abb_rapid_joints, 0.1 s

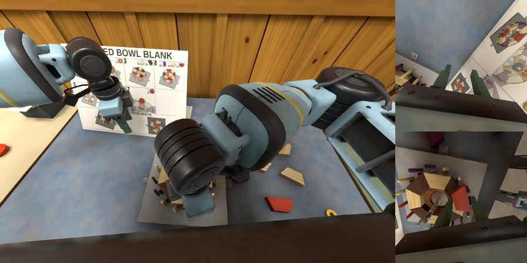R joints 117 11 -87 128 89 -94 12, 291 -1 88, 0 0 -100, -97 -26 0, 43. L joints 131 41 -101 101 96 -85 -20, 526 204 101, 0 1 -100, 98 19 0, 47. Torso joints 354. Base. Head -4 53. Camera 207 -5 456, 60 -4 -80, -7 -100 0
T_ROB_R: MoveAbsJ [117.0,11.0,-86.8,128.4,88.9,-94.3,12.5], vmax, fine, tool0;
T_ROB_R: g_MoveTo 43.0;
T_ROB_L: MoveAbsJ [130.5,41.0,-100.5,100.5,96.2,-85.1,-20.5], vmax, fine, tool0;
T_ROB_L: g_MoveTo 47.0;
Set_torso [353.5];
Set_base [0.0,0.0,0.0];
Set_head [-4.0,52.7];

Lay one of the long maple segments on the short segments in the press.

T_ROB_R: MoveAbsJ [118.4,12.7,-84.5,129.2,91.6,-95.4,13.1], vmax, fine, tool0;
T_ROB_L: MoveAbsJ [130.5,40.9,-100.5,100.5,96.2,-85.1,-20.4], vmax, fine, tool0;
Set_head [-3.9,52.6];
